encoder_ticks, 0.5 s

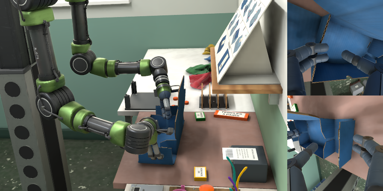R joints 26 -4 91 77 -109 74, 429 -178 96, 16 62 -77, 4 -78 -62, 74, tips 0 -46 145, 12 45 147, -12 45 147. L joints -1 -10 101 59 -77 94, 440 79 66, 15 -33 -93, 18 -92 35, 24, tips 0 21 130, 12 -20 131, -12 -20 131. Torso joints 714. Base. Camera 599 -1331 776, -17 91 -39, 99 15 -7
2338,1999,3088,2928,809,2890,74,0,-46,145,12,45,147,-12,45,147,2040,1932,3202,2723,1176,3119,24,0,21,130,12,-20,131,-12,-20,131,714,0,0,2048

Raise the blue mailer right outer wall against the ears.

2342,2050,2960,2930,793,2875,74,0,-46,145,12,45,147,-12,45,147,2043,1931,3191,2733,1179,3109,28,0,21,130,12,-24,133,-12,-23,132,713,0,0,2048
